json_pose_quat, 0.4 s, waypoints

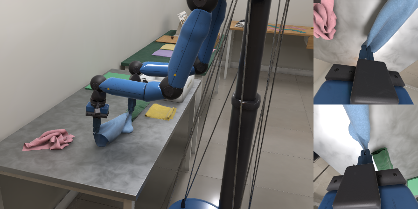R 450 -57 906, 9 3 -100, 97 -23 8, 2. L 514 219 906, 9 -2 -100, -97 -24 -9, 2. Base. Camera -127 1472 1612, 26 -89 -38, -96 -29 4
{"right": {"position": [0.450, -0.057, 0.906], "rotation": [0.016, 0.782, 0.621, 0.046], "gripper": 0.002}, "left": {"position": [0.514, 0.219, 0.906], "rotation": [0.022, -0.787, 0.615, -0.041], "gripper": 0.002}, "base": [0.000, 0.000, 0.000]}

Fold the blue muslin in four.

{"right": {"position": [0.431, -0.075, 0.950], "rotation": [0.031, 0.762, 0.643, 0.066], "gripper": 0.006}, "left": {"position": [0.480, 0.209, 0.950], "rotation": [0.033, -0.778, 0.624, -0.062], "gripper": 0.000}}
